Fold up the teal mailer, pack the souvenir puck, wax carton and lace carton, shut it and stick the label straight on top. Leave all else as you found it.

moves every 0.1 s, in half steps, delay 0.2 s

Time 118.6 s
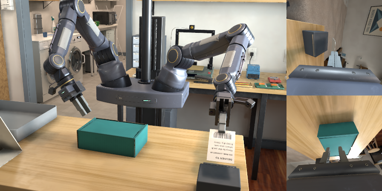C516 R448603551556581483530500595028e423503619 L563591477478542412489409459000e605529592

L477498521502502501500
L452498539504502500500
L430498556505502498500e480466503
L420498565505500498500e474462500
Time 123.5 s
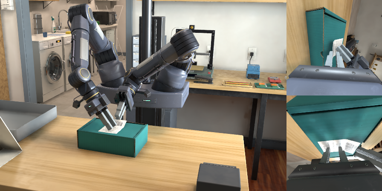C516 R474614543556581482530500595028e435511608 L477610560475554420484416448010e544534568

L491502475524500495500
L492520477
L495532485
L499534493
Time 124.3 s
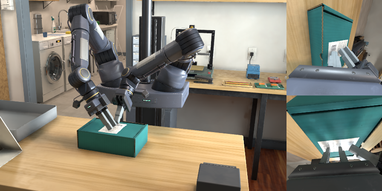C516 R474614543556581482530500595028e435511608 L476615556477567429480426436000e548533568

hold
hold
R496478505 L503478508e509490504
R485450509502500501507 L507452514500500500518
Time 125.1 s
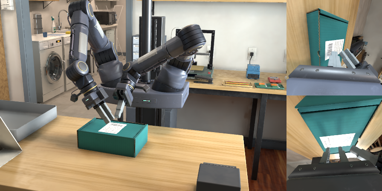C516 R470607545556581482530500595032e433505613 L478606558477567429480425436000e551527570

R400470550 L518426514500500500537
R403472549500500500503 L515444510
R416476542 L508468507
R435482532
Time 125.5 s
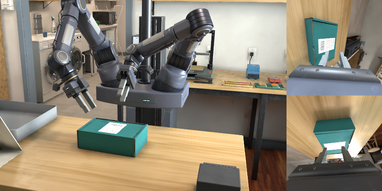C516 R449599555556581482530500595047e423499623 L481588561477567429480426436042e560513579

R469490518
R491496507
L502498501
hold
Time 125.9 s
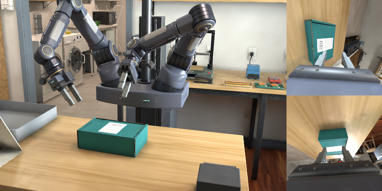C516 R435595561556581482531500595050e418497630 L482584562477567429480426436050e562510581

hold
hold
R503498499 L502500501
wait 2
L502500501
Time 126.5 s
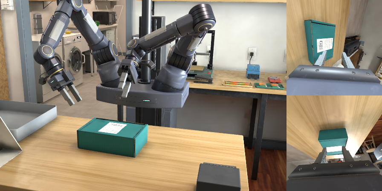C516 R435595561556581482530500595050e418497630 L482584561477567429480426436050e562510581

hold
hold
L501498503
hold
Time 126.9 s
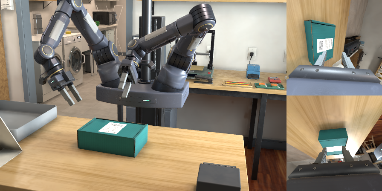C516 R436595561556581482530500595050e419497630 L482585561477567429480426436050e562510581

hold
hold
hold
hold
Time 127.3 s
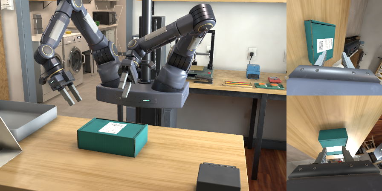C516 R435595561556581482530500595050e419497630 L482584561477567429480426436050e562510581

done
